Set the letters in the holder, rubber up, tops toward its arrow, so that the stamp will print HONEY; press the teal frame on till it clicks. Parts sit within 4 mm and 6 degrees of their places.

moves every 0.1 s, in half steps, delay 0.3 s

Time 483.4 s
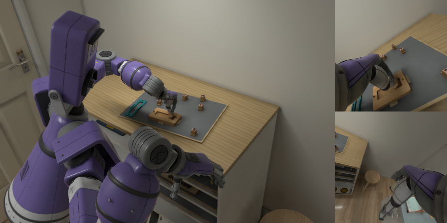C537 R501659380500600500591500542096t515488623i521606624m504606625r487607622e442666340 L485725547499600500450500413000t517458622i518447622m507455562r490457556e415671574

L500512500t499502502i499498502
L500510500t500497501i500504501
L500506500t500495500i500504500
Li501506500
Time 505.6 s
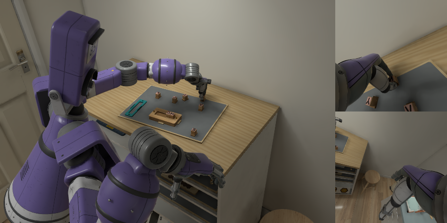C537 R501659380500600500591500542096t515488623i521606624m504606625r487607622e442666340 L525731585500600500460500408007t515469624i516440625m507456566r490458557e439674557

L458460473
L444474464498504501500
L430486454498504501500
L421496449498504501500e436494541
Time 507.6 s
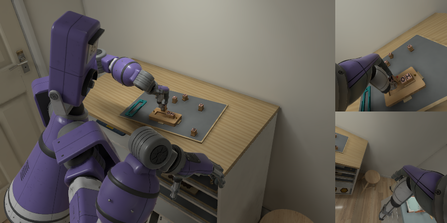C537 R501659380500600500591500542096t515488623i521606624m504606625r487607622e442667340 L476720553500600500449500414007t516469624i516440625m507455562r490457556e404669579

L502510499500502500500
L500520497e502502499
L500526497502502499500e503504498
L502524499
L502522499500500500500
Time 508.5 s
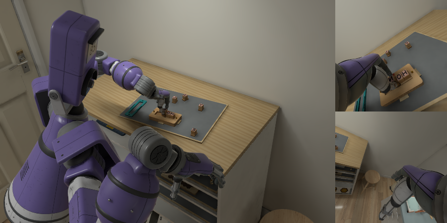C537 R501659380500600500591500542096t515488623i521606624m504606625r487607622e442666340 L477727553500600500448501414007t516469624i516440625m507455562r490457556e405671578

L500508500
L500506500
Lt501484495i503517494
hold
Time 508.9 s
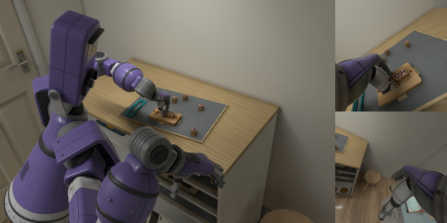C537 R501659380500600500591500542096t515488623i521606624m504606625r487607622e442666340 L477729553500600501448501414007t516469624i515440625m507455562r490457556e405672578

hold
Lt500492498i501509497
Lt501500500i499500500
Lt500501500i500499500
Lt500501500i500499500
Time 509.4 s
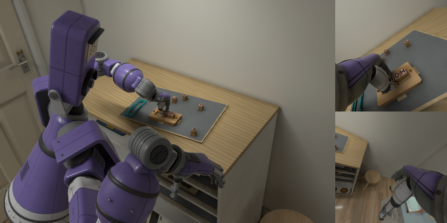C537 R501659380500600500591500542096t515488623i521606624m504606625r487607622e442666340 L477729553501600501448501414007t516469624i516440626m507455562r490457556e405672578

Lt500502500i500498500
Lt500502500i500498500
Lt500505500i500494500m500501504r500501504
Lt499503500r500502506
Lt499501500m499501508r500502507
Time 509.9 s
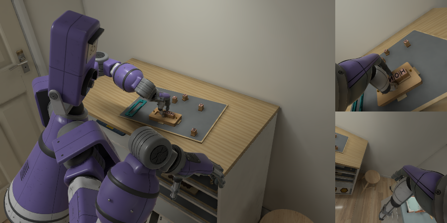C537 R501659380500600500591500542096t515488623i521606624m504606625r487607622e442666340 L477729553501600501448501414012t516472624i515437626m507455562r490457556e405672578

Lm499501507r500501505
L500496500m500500506r500501504
L500486500m500500502
L503470498m500500502r500500501
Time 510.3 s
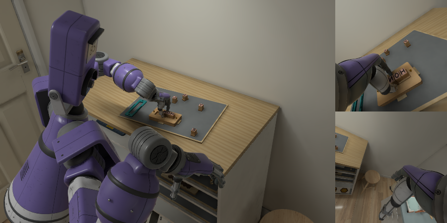C537 R501659380500600500591500542096t515488623i521606624m504606625r487607622e442666340 L477729553501600501448501414016t515475624i515431626m506457571r490459564e405672578

L507456493
L518460480
L531478465e549486482
L549492448e572492470
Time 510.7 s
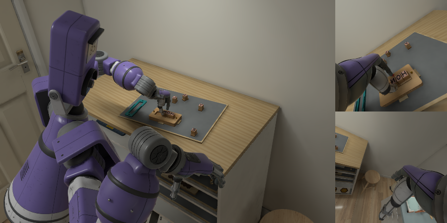C537 R501659380500600500591500542096t515488623i521606624m504606625r487607622e442666340 L478723552501600501448501414016t515475624i515431626m506457574r490460566e406670578

L562498433e587500460
L571502424500502500500e591502449
L571504424e587504442
L563506430e572506446
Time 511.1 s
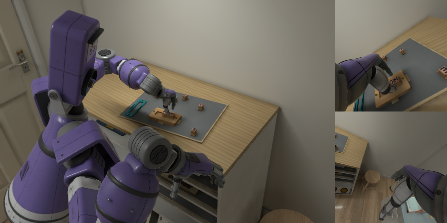C537 R501659380500600500591500542096t515488623i521606624m504606625r487607622e442666340 L488721541500600500448501414016t515475624i515431626m506457574r490460566e420669572

L551510441e559508448
L538508457499502498500e539506462
L524508472
L514506485
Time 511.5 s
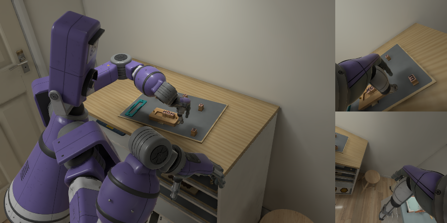C537 R501659380500600500591500542096t515488623i521606624m504606625r487607622e442666340 L502722526500600501448500415016t515475624i515431626m506457574r490460566e437670560

hold
hold
hold
L509516496
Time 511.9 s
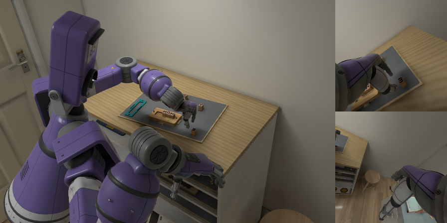C537 R501659380500600500591500542096t515488623i521606624m504606625r487607622e442666340 L505723522500600500447500415016t515475624i515431626m506457574r490460566e440671556

L516530491
L516534491
L513534493
L506528495
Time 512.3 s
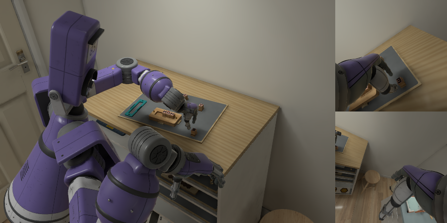C537 R501659380500600500591500542096t515488623i521606624m504606625r487607622e442666340 L507726521500600500447500415016t515475624i515431626m506457574r490460566e442673555

L502518499
L500508500
hold
hold
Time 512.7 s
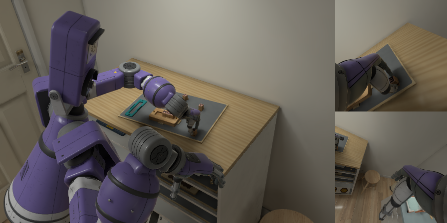C537 R501659380500600500591500542096t515488623i521606624m504606625r487607622e442666340 L509732520500600500447500415016t515475624i515431626m506457574r490460566e443676553

Lt500496500i500507499
hold
Lt500496500i500506500
Lt500497500i500504500
Lt499497500i500504500
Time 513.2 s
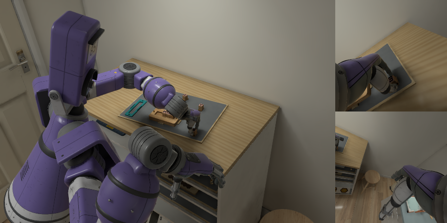C537 R501659380500600500591500542096t515488623i521606624m504606625r487607622e442666340 L509732520500600500447500415010t515472624i516436625m506457574r490460566e443676553

Li501504499
Lt501491498i502510497m500500498r500500498
Lt502485495i503515494m500500497r500500497
Lt502483494i502515494m500500497r500500497
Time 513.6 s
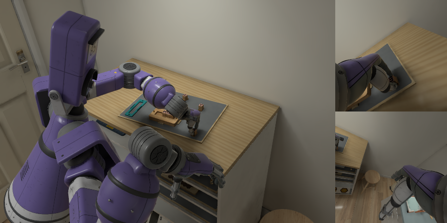C537 R501659380500600500591500542096t515488623i521606624m504606625r487607622e442666340 L509732520501600500447500415008t515471625i516438626m506457574r490460566e443676553

Lt502482494i502516494m500500497r500500497
Lt502483495m500500497r500500497
Lm500500497r500500497
Lm500500497r500499497
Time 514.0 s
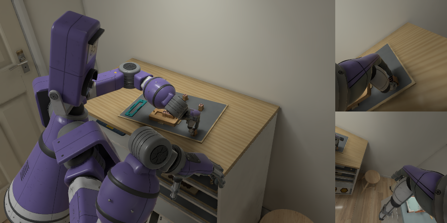C537 R501659380500600500591500542096t515488623i521606624m504606625r487607622e442666340 L509732520501600500447500415006t515469624i516440625m506457571r490460562e443676553

L500494500
L500484500m500500497r500499498
L497472502e500478503
L492458506m500500497r500499498
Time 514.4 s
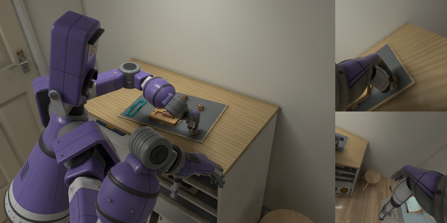C537 R501659380500600500591500542096t515488623i521606624m504606625r487607622e442666340 L509732520500600500447500415006t515469624i516440625m506456567r490459558e443676553

L483452517
L469456532
L452464547500498500500m500499499r500499499
L439480559
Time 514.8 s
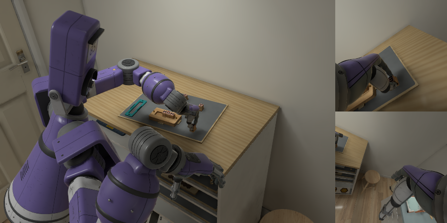C537 R501659380500600500591500542096t515488623i521606624m504606625r487607622e442666340 L507724522501600500447500415006t515469624i516440625m507456564r490458556e441671555

L430490570e424490562
L425498577e413490560
L425502574e408496554
L427504570e407500545
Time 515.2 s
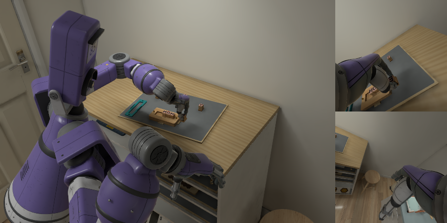C537 R501659380500600500591500542096t515488623i521606624m504606625r487607622e442666340 L494718534501600500448501415007t515469624i516440625m507455563r490457555e428668567

L434506565500498503500e411502537
L447506553e427502526
L461508538e445504515
L476506522e464502509
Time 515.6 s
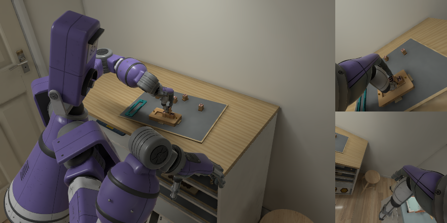C537 R501659380500600500591500542096t515488623i521606624m504606625r487607622e442666340 L478719550501600500448500415007t515469624i516440625m507455563r490457555e407668578

L488504511e485498503
L495504506
Lt503483495
hold
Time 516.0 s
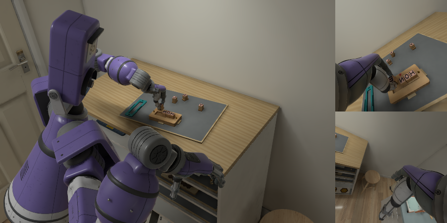C537 R501659380500600500591500542096t515488623i521606624m504606625r487607622e442666340 L472721556500600500448500414007t515469624i516440625m507455563r490457555e399668580

hold
hold
hold
hold
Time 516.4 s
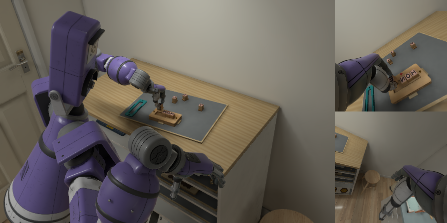C537 R501659380500600500591500542096t515488623i521606624m504606625r487607622e443667340 L472720556500600500448500414007t516469624i516440625m507455563r490457555e398668580

L500510500500498500500
L502520499
L502524499500498500500
L502522499
L502520499
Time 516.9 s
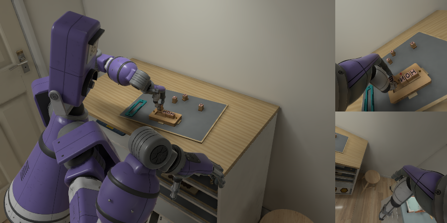C537 R501659380500600500591500542096t515488623i521606624m504606625r487607622e442667340 L472723556500600500449500414007t516469624i516440625m507455563r490457555e399669580

L502516499
L502512499
L500512500
L500510500
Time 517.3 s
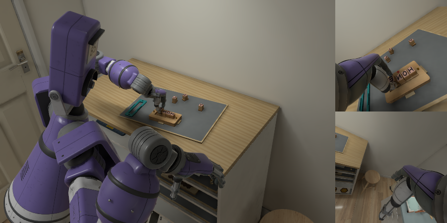C537 R501659380500600500591500542096t515488623i521606624m504606625r487607622e442667340 L472727556500600500450500414007t516469624i516440625m507455563r490457555e400671580

L500508500
L502506499
hold
hold
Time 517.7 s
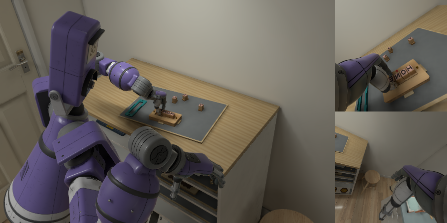C537 R501659380500600500591500542096t515488623i521606624m504606625r487607622e442667340 L472729556500600500450500414007t516469624i516440625m507455563r490457555e400672580

hold
Lt501491498i501508498
Lt499500500i500501500
Lt500501500i500499500
L500502500t500501500i500499500
Lt500502500i500498500
Lt500503500i500498500
Lt500504500i500497500
Lt500502500i500496500m500501504r500502504
